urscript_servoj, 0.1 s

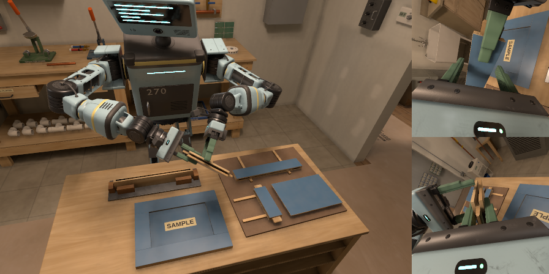R joints 117 27 -103 90 -77 13 31, 611 44 295, 42 82 -39, 60 -57 -57, 19. L joints 99 36 -71 104 -125 61 -32, 615 78 292, 65 -42 -63, -69 1 -72, 72. Torso joints 459. Base. Camera 1208 -77 869, -76 20 -62, 22 97 3
servoj([2.0414, 0.4777, -1.8042, 1.5735, -1.3444, 0.2243, 0.5353]) # right
rq_move(212) # right
servoj([1.7219, 0.6290, -1.2315, 1.8119, -2.1753, 1.0702, -0.5579]) # left
rq_move(89) # left
set_torso([0.459])
set_base([0.000, 0.000, 0.0000])

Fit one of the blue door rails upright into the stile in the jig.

servoj([2.0053, 0.5138, -1.7366, 1.5862, -1.2902, 0.3203, 0.4043]) # right
rq_move(255) # right
servoj([1.7472, 0.6721, -1.2214, 1.8593, -2.1065, 1.1034, -0.6056]) # left
rq_move(88) # left
set_base([0.000, 0.000, 0.0001])
